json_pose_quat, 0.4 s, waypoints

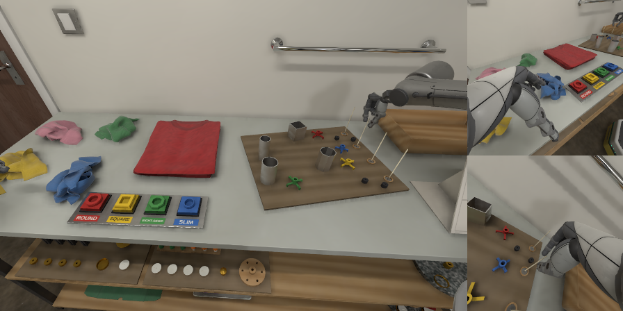R 672 -671 127, 6 -1 -100, 97 -22 6, 7, tips 16 34 134, 17 67 135, 7 47 81, -10 43 71. L 640 489 147, -26 -42 -87, -85 53 0, 104, tips 9 10 133, 25 -112 135, 7 -113 135, -11 -113 131. Base. Head -15 40. Camera 137 -22 537, 74 -20 -64, -26 -97 0
{"right": {"position": [0.672, -0.671, 0.127], "rotation": [0.022, 0.779, 0.626, 0.020], "gripper": 0.007, "thumb": [0.016, 0.034, 0.134], "index": [0.017, 0.067, 0.135], "middle": [0.007, 0.047, 0.081], "ring": [-0.010, 0.043, 0.071]}, "left": {"position": [0.640, 0.489, 0.147], "rotation": [0.225, 0.467, -0.846, 0.126], "gripper": 0.104, "thumb": [0.009, 0.010, 0.133], "index": [0.025, -0.112, 0.135], "middle": [0.007, -0.113, 0.135], "ring": [-0.011, -0.113, 0.131]}, "base": [0.000, 0.000, 0.000], "head": [-0.260, 0.695]}

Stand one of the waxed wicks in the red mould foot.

{"right": {"position": [0.672, -0.669, 0.127], "gripper": 0.008, "thumb": [0.015, 0.034, 0.134], "index": [0.016, 0.068, 0.136], "ring": [-0.010, 0.043, 0.072]}}
